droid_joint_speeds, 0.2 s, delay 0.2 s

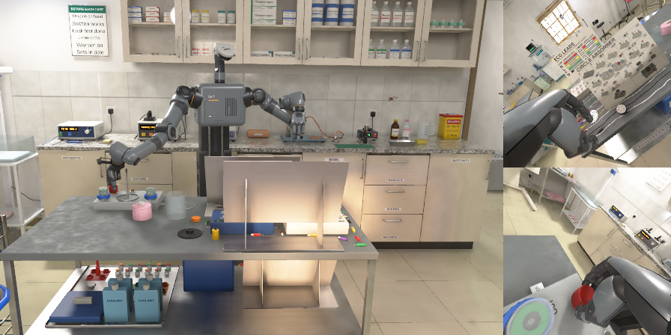R joints 41 28 39 34 -31 -109 131, 433 -623 74, 0 0 -100, -98 -19 0, 33, tips 17 22 124, 26 72 125, 6 71 124, -14 42 56. L joints 10 57 0 130 56 -83 21, 520 287 291, 1 0 -100, -95 30 0, 12, tips 17 -27 123, 25 -66 125, 6 -44 75, -13 -40 67. Torso joints 766. Base. Camera 2488 -595 656, -92 30 -24, 31 95 2

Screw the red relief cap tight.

[-0.08, -0.06, -0.03, 0.16, -0.02, 0.01, -0.15, 0.63, -0.001, -0.005, 0.001, 0.000, 0.016, 0.000, 0.000, 0.016, 0.001, 0.000, 0.000, 0.000, 0.00, 0.00, 0.00, -0.01, 0.00, 0.00, 0.00, 0.87, 0.000, 0.000, 0.000, 0.000, 0.000, 0.000, 0.000, 0.000, 0.000, 0.000, 0.000, 0.000, 0.000, 0.000, 0.000, 0.00]
